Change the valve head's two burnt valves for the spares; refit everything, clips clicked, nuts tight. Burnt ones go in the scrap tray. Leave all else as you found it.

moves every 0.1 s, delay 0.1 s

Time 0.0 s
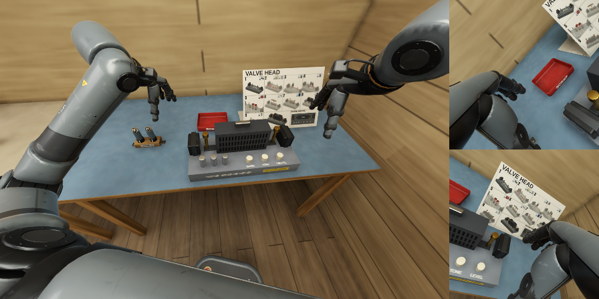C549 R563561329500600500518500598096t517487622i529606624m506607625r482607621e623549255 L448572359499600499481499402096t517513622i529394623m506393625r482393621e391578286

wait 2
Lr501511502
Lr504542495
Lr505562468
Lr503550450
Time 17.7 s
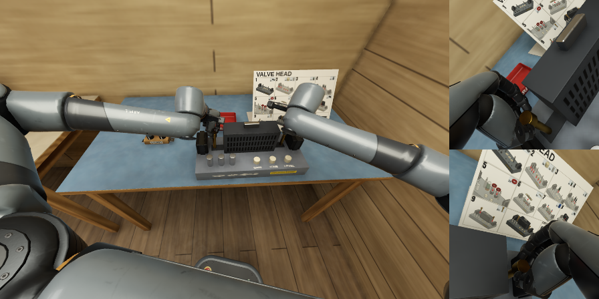C549 R562602365500600500536500593015t517534622i525566624m506565624r487541563e611561275 L488604361499600500479499402015t516469623i525436624m506440623r487460563e399536302

R500500500500445500500t504528488i499483495r500500497 L502500501500444500500t505475491i499513496m500510496r500500497
R499500501499447501500t504526489i499484495r500500497e508483490 L501500501500446500500t504480493i499510497m500507497r500500497e544507528
R499500501499450501500t504524490i499486495m500487494 L501500502500449500500t504482495i499508498m500506498
R498500501500455500500t503517494i499490497m500491496 L501500502500454500500t503488497i500506499m500504499e539501518
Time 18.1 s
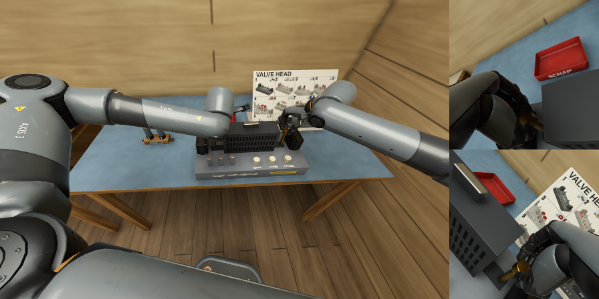C549 R562602365500600499459501591015t516533622i525565624m506565624r487541559e618555266 L488604361500600499556499417015t515470623i525436624m506440623r487460559e413540313

R497500500501466500500t501506498i500497499m500497499r500500501 L501500501501466500500t501496499i500502500m500501500r500500501e530491511
R497500500500479501500t500501500i500501500m500501500 L501500501501479500500t500500499i500499500m500500499e521488506
R497500500499490500500t501500500i500502500m500502500 L500500501500489500500t501501500m500499500
R497500500499500500500t501500499i500503500m500503500 L500500501500499500500t501501500i500498500m500499500
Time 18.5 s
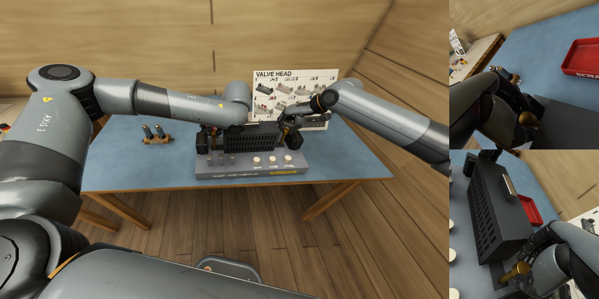C549 R562602365499600500425499566019t515530623i525566624m506565624r487541560e616554268 L488604361500600500585500448019t514472623i525435625m506438623r487460560e425538318

R499501500499519499500t501500499i500503500m500503500 L500500501500518500500t501502500i500498500m500498500
R500501499500537499500t501502499i500504500m500501500 L500500501501537500500t501502500i500497500m500497500e472492488
R499500499500546500500i500501500e506504489 L499500500501546500500t500502500i500499500
R499499499501549500500i500499500 L499499499500548500500i500501500e460500480
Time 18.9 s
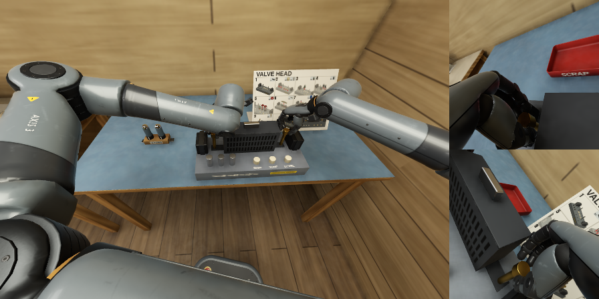C549 R562602365500600499451501587023t515528622i526569624m506568624r487541560e618553266 L488604361500600500562500422024t516474623i525432624m506435623r487460560e421536316

R500500500501552499500 L499500500500550500500
R500501500501555499500 L499501501500553500500t501501500i500501500m500498500r500500503
R500500500501556499500 L499500501501555500500t501500500i500499500m500498501r500500505e463494470
R499499500501556499500e474509532 L499499500501555499500m500498501r500500505
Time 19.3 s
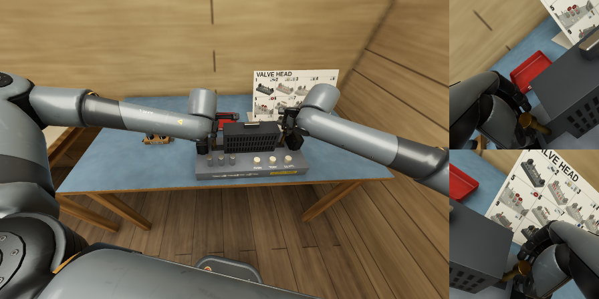C549 R562603365499600499525501597022t516530622i525568624m506568624r487541560e616558269 L488604361499600499492499400025t516475623i525434624m506434623r487460561e405536306

R500499500501551499500t501499501i500498500m500501500r500500507 L499498500500550499500t501496500i500503500m500502501r500500504
R500498500501536499500t501500501i500501500 L499498501500534499500i500504500m500504500
R501499499500520499500t501501501r500500505 L500499501500519499500t500496500m500504500
R502499499500509499500t501502500i500498500m500497500 L501499500500508499500t500499500i500501500m500501500
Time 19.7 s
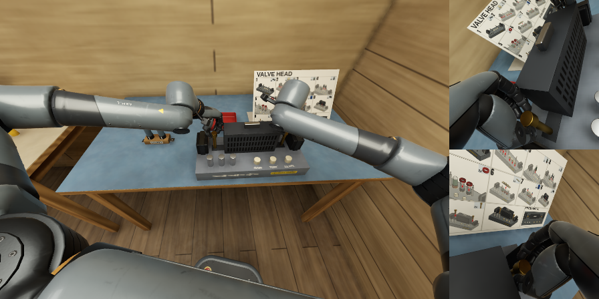C549 R562602365499600500576501565023t517529623i526569624m506570624r487540566e606561280 L488604361499600500436500424021t517473623i525435625m506436624r487460566e397533298

R501499499500497499500t502514496i499491498m500491497r500500498 L501499499500496500500t501484495i499508497m500506497r500500499
R501500500500476499500t503526490i499485496m500486495r500500497 L500500499500475500500t503470489i499514495m500512494r500500497
R501500500500457500500i499485496r500500497e528490472 L500500500500457500500t505466486i499517494m500514494
R501500500500448500500t502521492r500500497 L501500500500447499500t506468487m500511495r500500497
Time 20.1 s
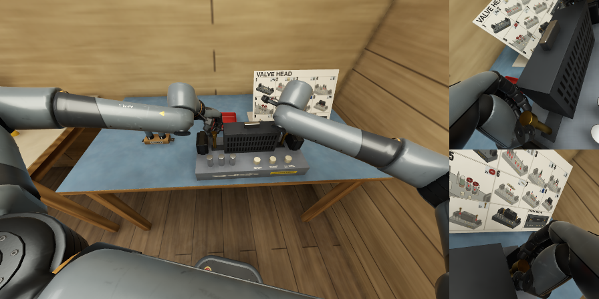C549 R562602365500600500562500578016t517534622i525567624m506565623r487540564e607561279 L488604361499600500452500412015t515470623i525436624m506440623r487460564e397533299

R501500500500445500500t503525490i499485496m500488496r500500497 L502500501500444499500i499518494m500512495r500500497
R500500500500445500500t503528487i499483494m500486494r500500497 L502500501500444499500t506472489i499516494m500510495r500500497
R499500501500445501500t504530486i499482494m500485494r500500497e512485483 L501500501500445500500t505477492i499512496m500508497r500500497
R499500501500449501500t504528487i499483494m500486494 L501500502500449500500t505483495i499509497m500505498r500500497
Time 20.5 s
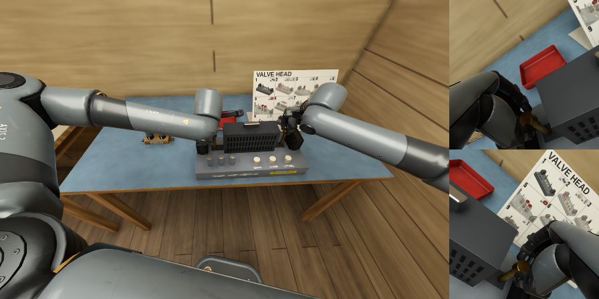C549 R562602365500600499476501597015t516534622i525566624m506565624r487540560e618555266 L488604361500600500540500408015t515470623i525437624m506440623r487460560e411538312

R499500501500453500500t505527488i499484495r500501497 L501500502499452500500t505487496i499507498m500503499e539504520
R498500501500463500500t504526489i499485495m500488495e495497509 L501500501499462500500t505489497i499506498m500502499r500499498
R497500501500480501500t504524490i499486496 L501500501500480500500t504490498i500505499m500501500
Rt504523491i499488496m500490496r500501499 Lt504489497i499507498m500502499r500499499
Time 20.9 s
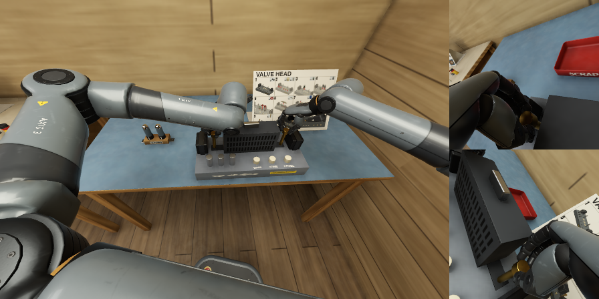C549 R562602365500600500432500573015t516533622i525565624m506564624r487541557e617553267 L488604361500600500580500440016t515471623i525436624m506439623r487459557e423540318

Rt504522492i499489497 Lt505484495i499510497m500505498r500498499
Rt503521492m500492497
R496500500499497500500t502512496i500494498m500495498 L500500502500498500500t503491498i500506499m500503499r500499500
R496500500499492500500t500501500i500499500m500499500 L500500502500492500500t500499500i500501500m500500501r500501501e509493502
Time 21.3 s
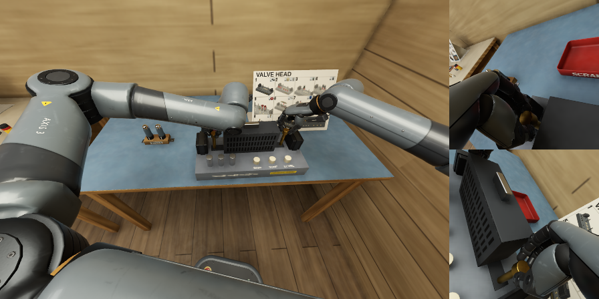C549 R562602365500600500431499572016t517532623i525565624m506564624r486542556e617553268 L488604361500600500581500441016t516470623i525436624m506439623r486457556e423540318

R496500500500490500500t500499500i500501500m500501500 L500500502500490500500t500501500i500499500m500499500
Ri500503500m500502500 L500501501500494500500t501501500i500498500m500498500
R499501500499507499500t501501499i500504500m500503500 L500501501499506500500t501502500i500497500m500497500e496495498
R500502500499526499500t501501499 L500500501499525500500t501502500i500497500m500497500
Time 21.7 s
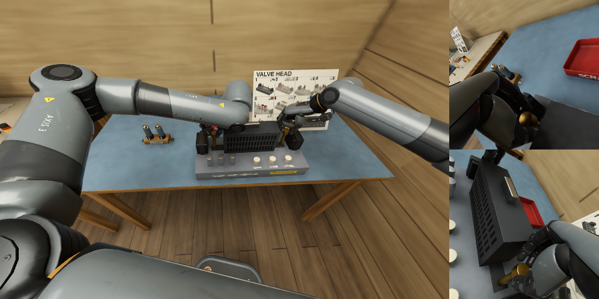C549 R562602365500600500427500568022t516528623i525567624m506566624r486542556e616553268 L488603361500600500584500445021t515473623i525434625m506437624r487458557e425537318

R500501499500540499500i500503500m500500499 L499499501500540500500
R499500499500546500500i500499500m500499500 L499500499501546500500
R499499499500547500500t501501500 L499500499501547500500m500499500
R500501500501550500500 L499500500500549500500m500499500r500501501
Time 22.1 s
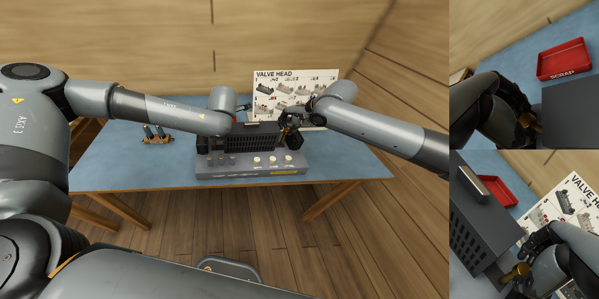C549 R562602365499600499472501596022t516529622i525568624m506567624r486542556e618552266 L489603361499600500544500410025t516475623i525432625m506435623r487458557e416536314

R500501500501554499500 L499501501500553500500m500498501r500501504
R500500500501557499500 L500501500500556500500r500501505
R500499500501557499500 L499499500500555500500t501500500e474492475
R500499499501548499500t500501501i500501500m500501500r500498510 L499498500500547499500i500505500m500504500r500500506
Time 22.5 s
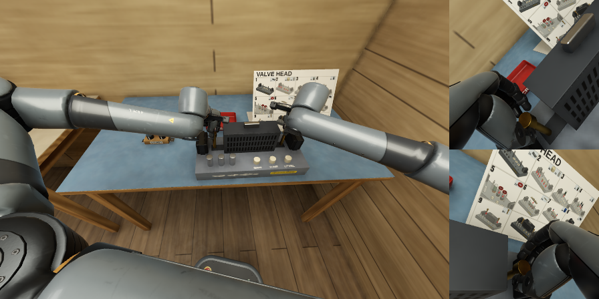C549 R562602365499600499548501588022t517529622i525567624m506568624r486542556e613557273 L489604361499600500467499406026t516475623i525432625m506433624r487460562e401535303

R500499499500532498500 L499498501501531499500t502492499i500504499m500503499r500500504
R501499499500518498500t500499500m500499500 L500499500501516499500t501499500i500502500m500501500r500500503
Rt501510497i499493499m500493498r500500501 L500499499500506499500i500501500
R501499499500492500500t502523491i499487496m500487495r500500497 L500499499499492500500t501486496i499508498m500506498r500500499
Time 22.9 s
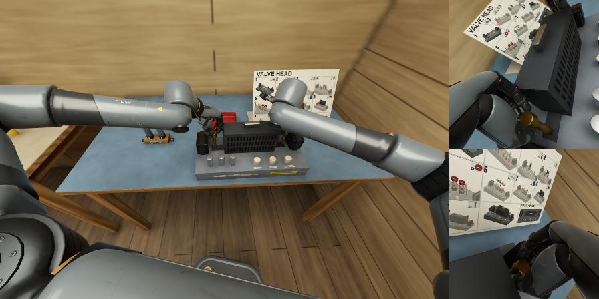C549 R562602365500600500579500562022t517530623i526569624m506568624r487540566e605560282 L488603361500600501433500426022t517473623i525435625m506436624r487460566e396533298

R501500500500471500500t504532486i498481494m500483493 L500500500499471500500t503472490i499515495m500514494r500500497
R501499500500455500500r500500497e528490471 L501500499500454500500m500512495
R501499500500447500500t504530486i499482494m500484493r500500497 L501500500500446499500t504472489i499516494m500509496r500500497
R501500501500444500500 L502500501500444499500t505470488i499517494m500511495r500500497
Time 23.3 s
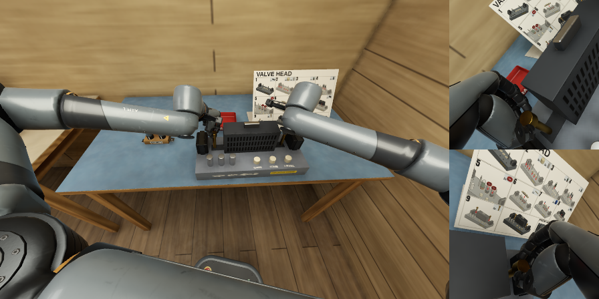C549 R562602365500600499542501591015t517534622i525566624m506565624r487540562e611558276 L488603361499600500474499404015t516470622i525436624m506440623r487460564e398534301

R500500501500444501500t505530486r500500497 L502500501500444500500r500500497
R499500501500446501500t505529486m500484493e510483486 L502500501500446500500t506474490i499514495m500509496r500500497e541503528
R499500501500451501500t505528487i499484495m500485494r500501497 L501500501500450500500t506477492i499512496m500507497r500500497
R499500501500454500500t505526489i499485496m500486495 L501500501500453500500t506481494i499509497m500506498
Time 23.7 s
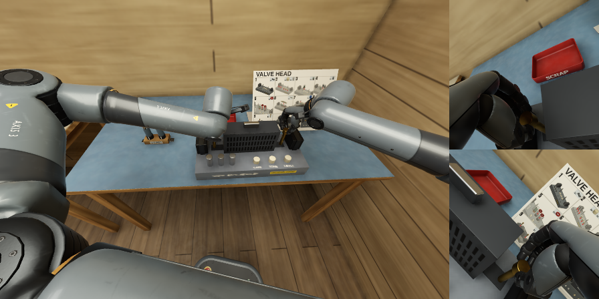C549 R562602365500600499464501593015t516534622i525566624m506565624r487540559e618553266 L488603361500600500551500414015t515470623i525437624m506440623r487460560e412538312

R497500501500462500500t502513496i499493498m500493498r500500499 L501500502500462500500t502491498i500505499m500503499r500499500e533502514
R496500501500474501500t500501500i500500499m500501500r500499502 L501500502500475500500t499500500i500501500m500500499r500500502e524493508
R496500500500486501500t500500499i500502500 L501500502500487500500t500501500i500499500m500499500
Rt501500499i500503500m500503499 Lt501501500i500499500m500499500
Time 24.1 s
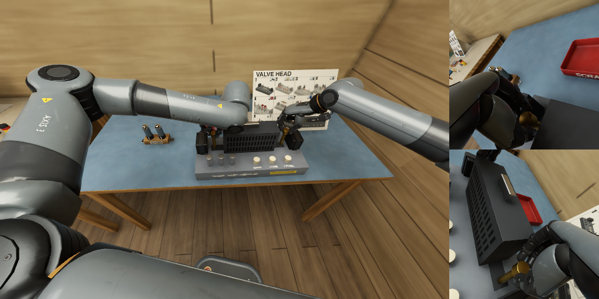C549 R562602365499600500425499566019t515530623i525565623m506565624r487540559e616552269 L488603361500600500585500447018t514471623i525436625m506438623r487459560e425538318

R499501500499511499500 L500500501500510500500t501502500i500498500m500499500
R500501500499530499500m500502500 L500500501500529500500t501502500i500497500m500498500e479491491
R500500499500542499500m500499500 L499500500500541500500i500499500m500498500
R498500499501546500500i500499500e502507495 L499500499500546500500
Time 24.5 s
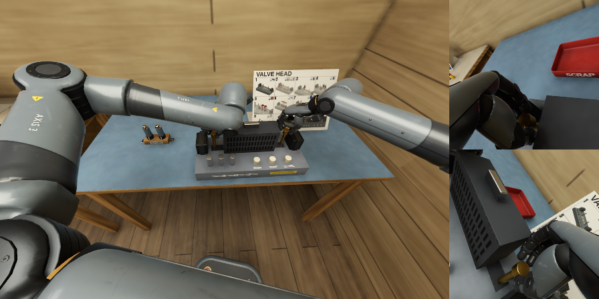C549 R562602365500600499444501583022t515529622i525568624m506568623r487540559e617551267 L488603361500600500569500427023t515474623i525433625m506436623r487460560e422536317

R498500500501548500500t501503500i500498500m500499500 L499500499500547500500
R499500500500551500500 L499500501500550500500i500499500m500498500r500500502
R501500500500555499500m500499500e485507522 L499500501500554500500t501500501m500498501r500500504
R500500500501557499500 L499501500500555500500m500498501r500500504
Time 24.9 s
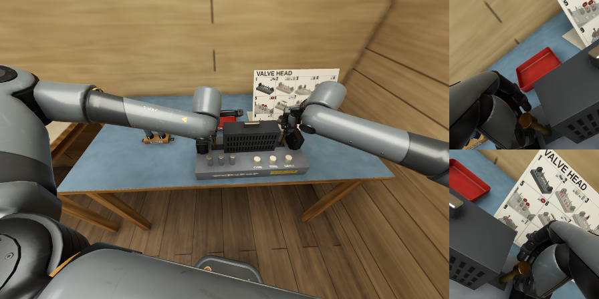C549 R561602365499600499522502597020t516531622i525566624m506568624r487540559e615554270 L488603361499600500493499400025t515475623i525433625m506434624r487460563e403534305

R500499500501556499500t501500500i500503501m500501501r500500502 L498500499500554499500t502499500r500500504
R501499499501545499500t502510497i500495499m500494498r500500506 L500499500501544499500t501494500i500505500m500504500
R502499499501529498500t503523491i499487496m500487495r500501503e482503518 L501498501501528499500t502489498i500505499m500504499r500500501
R502499499500516498500t504531486i499482494m500482492r500501499 L501499501500514499500t501500500i500502500m500502500r500500501
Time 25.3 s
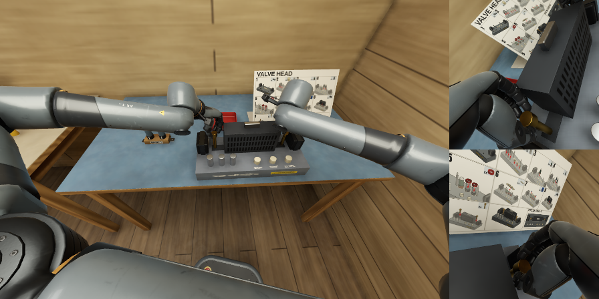C549 R562602365499600500573501568017t517534622i525567624m506568624r487540563e608558279 L489603361499600501438500421021t516472624i525435625m506435624r487460566e397533299

Rm500484493 Lt501493498i500503499m500502499
R502499499500489499500i499482494m500483493r500500497 L500500500499487500500t501480494i499509498m500507498r500500498
R503499499500467500500r500500497 L500500499499466500500t502468487i499514495m500513494r500500497
R503499499500453500500e529491469 L501499500500452500500t504465485i499517494m500513494r500500497
